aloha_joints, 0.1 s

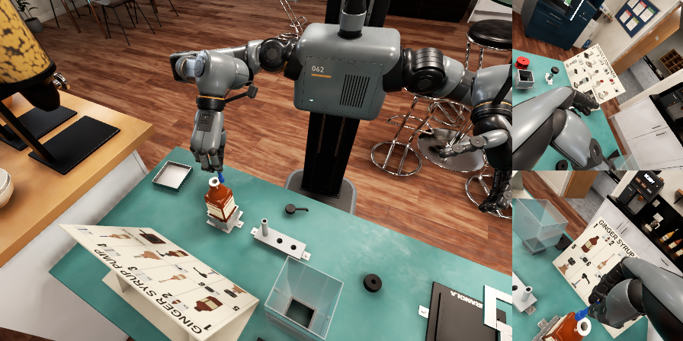R joints 38 81 -15 135 71 -86 54, 513 -234 1039, 0 -1 -100, 100 6 0, 0, tips 17 39 124, 24 55 125, 6 54 125, -13 41 60. L joints -12 69 45 137 -115 69 -54, 480 274 1128, 75 -62 -26, -54 -78 32, 96, tips 17 13 122, 29 -106 123, 6 -107 125, -18 -107 121. Torso joints 559. Base. Camera 886 31 1523, -60 -26 -76, -33 94 -6
[-0.210, 1.200, 0.782, 2.396, -2.007, 1.200, -0.942, 1.00, 0.017, 0.013, 0.122, 0.029, -0.106, 0.123, 0.006, -0.107, 0.125, -0.018, -0.107, 0.121, 0.656, 1.411, -0.267, 2.349, 1.237, -1.508, 0.941, 0.00, 0.017, 0.039, 0.124, 0.024, 0.055, 0.125, 0.006, 0.054, 0.125, -0.013, 0.041, 0.060, 0.559, 0.000, 0.000, 0.000]

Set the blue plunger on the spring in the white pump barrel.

[-0.209, 1.202, 0.781, 2.395, -2.007, 1.200, -0.942, 1.00, 0.017, 0.013, 0.122, 0.029, -0.106, 0.124, 0.006, -0.107, 0.125, -0.018, -0.107, 0.121, 0.555, 1.463, -0.170, 2.342, 1.275, -1.469, 0.891, 0.00, 0.018, 0.044, 0.122, 0.024, 0.052, 0.124, 0.006, 0.052, 0.124, -0.013, 0.041, 0.060, 0.559, 0.000, 0.000, 0.000]
